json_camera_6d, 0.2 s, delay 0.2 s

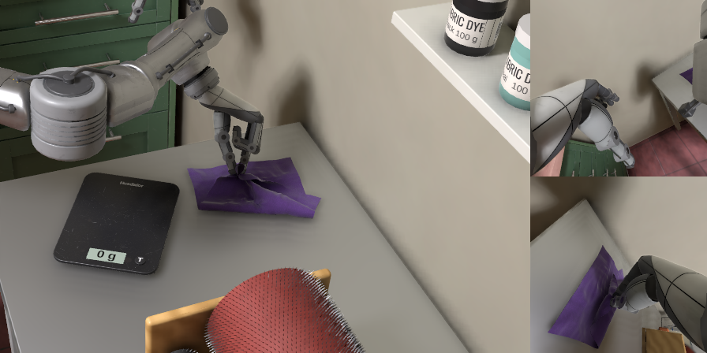R -47 -20 1534, 0 99 17, 99 -3 17, 0, tips 17 42 135, 18 57 136, 7 48 70, -11 46 62. L -184 -303 1610, -9 75 65, -89 23 -40, 104, tips 9 10 133, 25 -112 135, 6 -113 135, -11 -113 131. Camera 1047, 9 -75 -65
{"right": {"position": [-0.047, -0.020, 1.534], "rotation": [-0.171, -0.166, 0.971, 0.985, -0.026, 0.169], "gripper": 0.000, "thumb": [0.017, 0.042, 0.135], "index": [0.018, 0.057, 0.136], "middle": [0.007, 0.048, 0.070], "ring": [-0.011, 0.046, 0.062]}, "left": {"position": [-0.184, -0.303, 1.610], "rotation": [0.451, 0.618, -0.644, -0.887, 0.235, -0.397], "gripper": 0.104, "thumb": [0.009, 0.010, 0.133], "index": [0.025, -0.112, 0.135], "middle": [0.006, -0.113, 0.135], "ring": [-0.011, -0.113, 0.131]}}

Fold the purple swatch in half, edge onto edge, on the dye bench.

{"right": {"position": [-0.093, -0.013, 1.539], "rotation": [-0.383, -0.172, 0.908, 0.917, -0.192, 0.350], "gripper": 0.000, "thumb": [0.018, 0.053, 0.131], "index": [0.020, 0.046, 0.132], "middle": [0.007, 0.047, 0.070], "ring": [-0.011, 0.046, 0.062]}, "left": {"position": [-0.184, -0.303, 1.609], "rotation": [0.451, 0.618, -0.644, -0.888, 0.236, -0.395], "gripper": 0.104, "thumb": [0.009, 0.010, 0.133], "index": [0.025, -0.112, 0.135], "middle": [0.006, -0.113, 0.135], "ring": [-0.011, -0.113, 0.131]}}
